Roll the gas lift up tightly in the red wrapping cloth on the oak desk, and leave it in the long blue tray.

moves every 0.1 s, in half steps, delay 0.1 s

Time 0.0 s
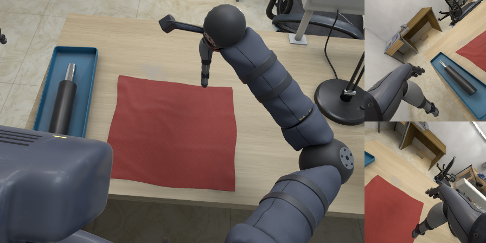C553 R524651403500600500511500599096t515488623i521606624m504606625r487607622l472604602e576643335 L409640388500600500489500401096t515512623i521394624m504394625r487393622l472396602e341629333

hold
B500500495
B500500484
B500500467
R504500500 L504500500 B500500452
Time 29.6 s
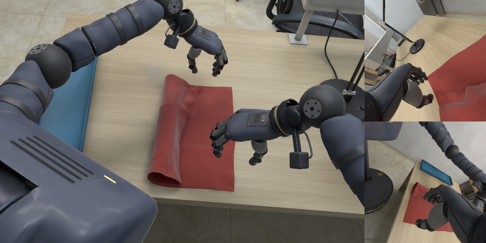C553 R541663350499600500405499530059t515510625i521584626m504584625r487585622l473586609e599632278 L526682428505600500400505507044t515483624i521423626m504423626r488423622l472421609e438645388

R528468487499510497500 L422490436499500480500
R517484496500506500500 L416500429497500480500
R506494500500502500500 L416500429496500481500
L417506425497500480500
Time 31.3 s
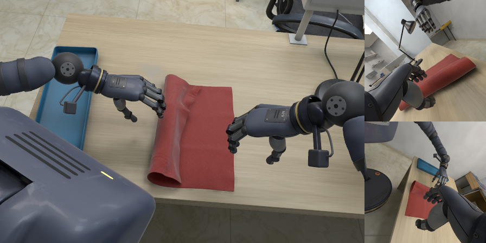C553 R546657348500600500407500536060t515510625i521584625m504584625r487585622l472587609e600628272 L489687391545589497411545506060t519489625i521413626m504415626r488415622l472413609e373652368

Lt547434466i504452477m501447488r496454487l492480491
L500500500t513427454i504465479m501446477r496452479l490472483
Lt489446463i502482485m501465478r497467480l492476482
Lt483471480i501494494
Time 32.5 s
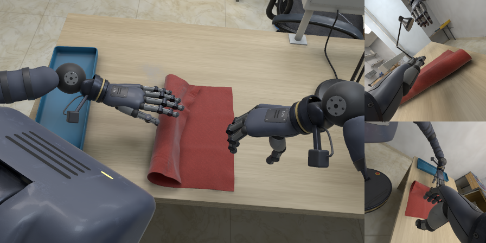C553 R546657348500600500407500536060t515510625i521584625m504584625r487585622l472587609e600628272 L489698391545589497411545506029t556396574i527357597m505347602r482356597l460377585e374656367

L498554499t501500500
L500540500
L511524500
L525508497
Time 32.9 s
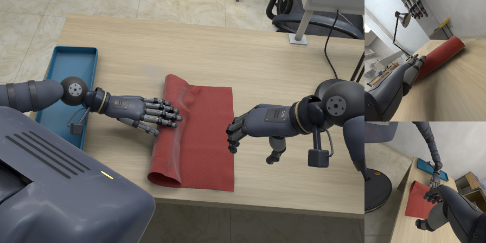C553 R546657348500600500407500536060t515510625i521584625m504584625r487585622l472587609e600628272 L490708391545589497411546506029t557396574i527357597m505347602r482356597l460376584e375662366

L547504494500500500500t498499500e534510522
R502500501 L569502494l500502502
L583504495t498500502l500502502
R502500501 L589504496
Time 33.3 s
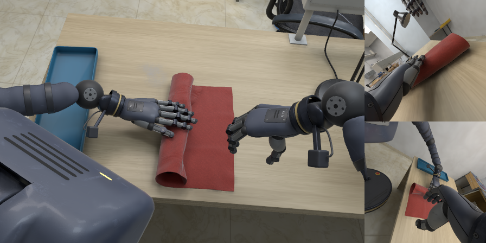C553 R546657348500600500407500536060t515510625i521584625m504584625r487585622l472587609e600628272 L501708390546589497412546506028t557395572i527357597m505347602r482356597l460377585e382665369

L592506495t500502503l500499500
L590508494t499502504
L590508494
L591510492t499502503e585508520
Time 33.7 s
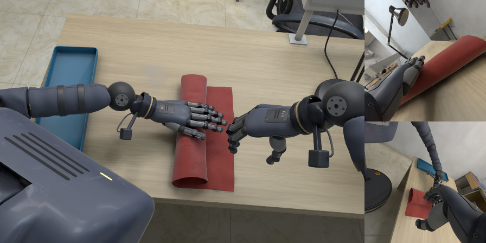C553 R546657348500600500407500536060t515510625i521584625m504584625r487585622l472587609e600628272 L521707389546589496412546506029t555396574i527357597m505347602r482356597l460377585e399669376

L588514493t500501502l500500499
L586514494
L569512494l500500499
L546512496t501500500l500500501
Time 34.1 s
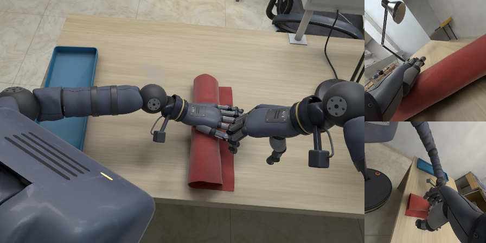C553 R546657348500600500407500536060t515510625i521584625m504584625r487585622l472587609e600628272 L540707387545589496411545506030t555397576i527357597m505347602r482356597l460377585e417670379

L526500499t502500499l500500501
L509486499
L487470501l500500499
L464458503t501500499l500499498
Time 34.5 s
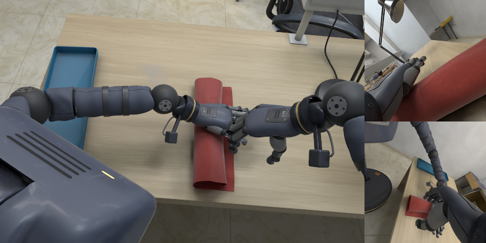C553 R547657348500600500407500536060t515510625i521584625m504584625r487585622l472587609e600628272 L544705387545589497411545506030t557397575i527357597m505347602r482356597l460377585e424670379

L443466504
L428484504t499499499l500499498
L434498505e437486497
L454502504
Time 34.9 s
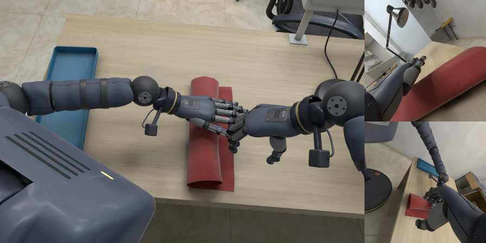C553 R546657348500600500407500536060t515510625i521584625m504584625r487585622l472587609e600628272 L531700388546589497411546506030t557397574i527357597m505347602r482356597l461378587e412667380

L476500501
L492500499l499498498
hold
Ll499498497
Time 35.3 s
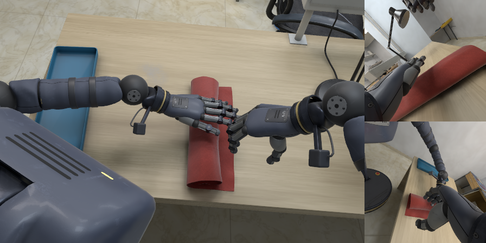C553 R546657348500600500407500536060t515510625i521584625m504584625r487585622l472587609e600628272 L526700389546589497411546506029t556396574i527357597m505347602r482356597l460378587e405666379

Ll500498498
L509502499l500499499
L520502499l500501500
L535504498l500501500
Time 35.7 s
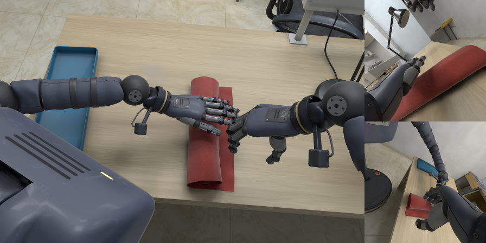C553 R546657348500600500407500536060t515510625i521584625m504584625r487585622l472587609e600628272 L528700388546589497411546506029t556396574i527357597m505347602r482356597l460376584e406666380

L551506496l500501500
L551516496
L537530497
L520534499500500500500
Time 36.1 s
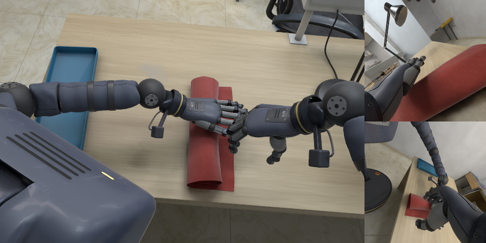C553 R547657348500600500407500536060t515510625i521584625m504584625r487585622l472587609e600628272 L538703388545589497411545506029t556396574i527357597m505347602r482356597l460377585e415668380

L506530500
L489518500
L471510502
L449512504
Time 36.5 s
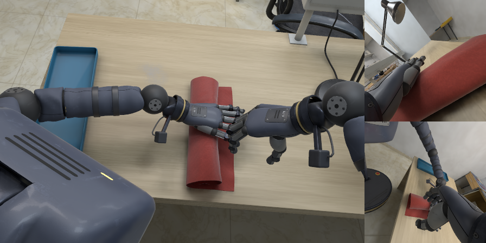C553 R546657348500600500407500536060t515510625i521584625m504584625r487585622l472587609e600628272 L538707388546589497411546506029t556396574i527357597m505347602r482356597l460378585e418671379

L430512505
L419514505
L419512505t500501501e427488485
L419510505
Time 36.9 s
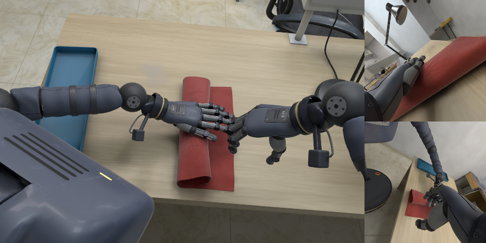C553 R546657348500600500407500536060t515510625i521584625m504584625r487585622l472587609e600628272 L523707389546589497411546506028t556395573i527357597m505347602r482356597l460378585e405670377

L419510505
L419510503
L419510505t501502503
L419508505501502503500
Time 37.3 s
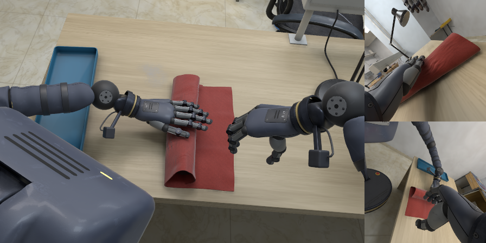C553 R546657348500600500407500536060t515510625i521584625m504584625r487585622l472587609e600628272 L506708390546589496412546506028t555395573i527357597m505347602r482356597l460378585e390666373

L421506504t501502504
L432504504t500501501l500501502
L450504502t500499499
L470504501t499499499r500501502
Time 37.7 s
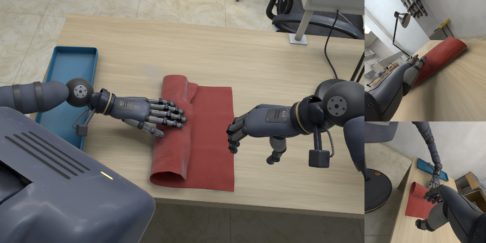C553 R546657348500600500407500536060t515510625i521584625m504584625r487585622l472587609e600628272 L491708391546589497412546507032t557398576i527355594m505347601r482354595l460377585e378663367

L485506501t495497499i500502503
Lt497499499i500503504r500502503
Lt500500499m500501502r500503504
Li499504505
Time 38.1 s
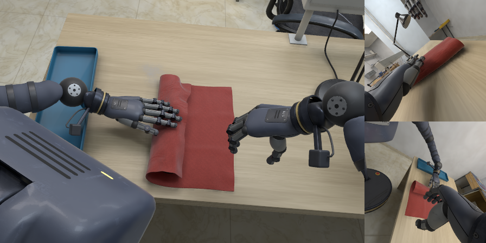C553 R546657348500600500407500536060t515510625i521584625m504584625r487585622l472587609e600628272 L489708391546589497412546507030t553395574i527355594m504346601r482353595l460377585e375662365

Lr500503504
L498506499t501500500i499504505r500504505
hold
Li499505505
Lm500501502
Rt516507501i500510499m500504501r500501500 Li500505505r500504504
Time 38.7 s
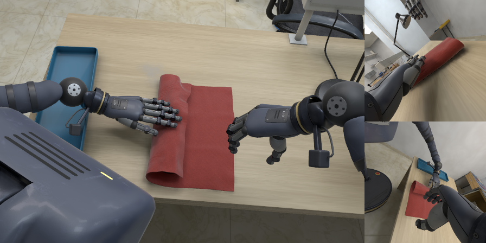C553 R546657348500600500407500536060t515510625i521584625m504584625r487585622l472587609e600628272 L489708391547588497412547507030t556396574i527356596m504346602r482354597l460377585e375662365

Rt543530493i502528494m500519501r499510500l499503499 Lr500504504
Rt555554477i504545483m500544495r498531496l495512495 Li500504505m500501500r500504504
Rt538571460i505546475m501560479r496549484l492523489 Lm500500499
Rt501569455i503528482m501547477r496543481l490528482 Lm500501500
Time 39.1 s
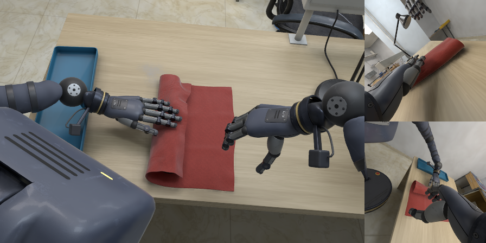C553 R546657348500600500407500536058t556534620i523611620m504604627r487597622l471591608e600628272 L489708391547588497412547507029t555396574i527356596m504347602r482355597l460377585e375662365

Rt485545469r498524485l492524481
Rt484522484i501505495m500504496r499510491l496510491
Rt493504499i501500500m500489509l499504496 Li499505506m500499500r500504505
Rt496493509i502489510m500450522r501476514l500493506
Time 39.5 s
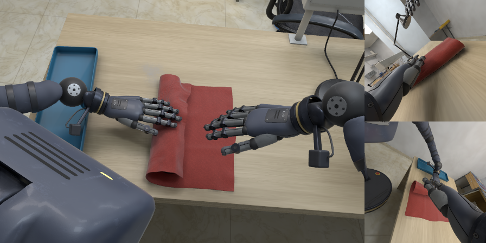C553 R546657348500600500407500536029t560601575i526640601m504650605r483639603l461621588e600628272 L489708391547588497412547507029t555396574i527356596m504347602r482355597l460377585e375662365

Rt490485516i502481516m500404500r505422513l506455516
Rt481480516i502478516m501405457r507399474l515421495 Lm500500499
Rt480484512m502440442r505426445l516428464 Li500505505m500501500r501505504
Rt486490506i500489506m501483459r503472445l516463454
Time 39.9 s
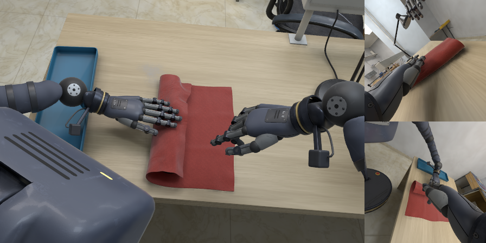C553 R546657348500600500407500536000t548589590i529623615m504556609r487566614l462574605e600628272 L489708391547588497412547507030t555396574i526356597m504346602r482355597l460377585e375662365

Rt494496500i500492503l508494469
Rt498498499i500494502m500500493l500500490
Rt499498500m500501495r500500498l500500496
Rt499498500l500500498
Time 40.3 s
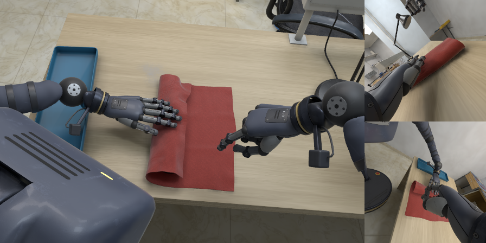C553 R546657348500600500407500536000t534580594i529611621m505539568r490538560l479537558e600628272 L489708391547588497412547507029t555396574i527356597m504347602r483356597l460377585e375662365

hold
Rr500500499l500500498 Lr500504505
R497504501
R492514505500502500500 L496512499r500503505
